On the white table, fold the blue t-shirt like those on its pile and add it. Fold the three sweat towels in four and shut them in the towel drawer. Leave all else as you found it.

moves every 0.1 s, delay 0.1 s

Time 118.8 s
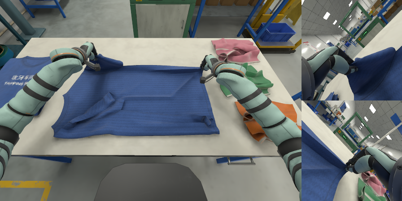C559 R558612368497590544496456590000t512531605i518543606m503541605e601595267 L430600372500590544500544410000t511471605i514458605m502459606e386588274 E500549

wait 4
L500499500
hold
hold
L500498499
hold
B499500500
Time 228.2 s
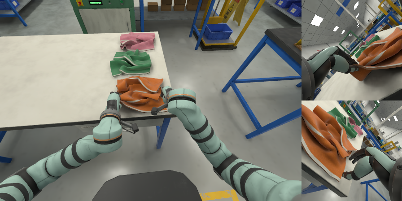C555 R512616330499599511490489599041t512513604i519566606m503565605e562619265 L462610327491580559512559421000t513471606i518459605m503458605e404612252 E494546

R499504499495500499500e498498505
R499503499496500500500e503497507
R499502499497500500500e504497506
R500501499498500500500e503497505
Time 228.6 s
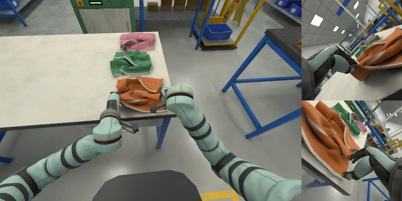C555 R511619330500600504490496599040t512513604i518565605m503566605e561618267 L462610326491580559512559421000t513471606i518459605m503458605e404612252 E494546

R500500499e503498503
hold
hold
R501499499
R501501499
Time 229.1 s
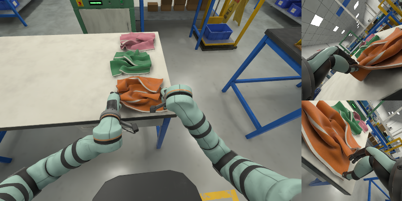C555 R511620330500600502490498600040t512513604i518565605m503566605e561618268 L462610327491580559512559421000t513471606i518459605m503458605e404612252 E494546

R501504499
R500505499
R500504499499500500500
R500504500
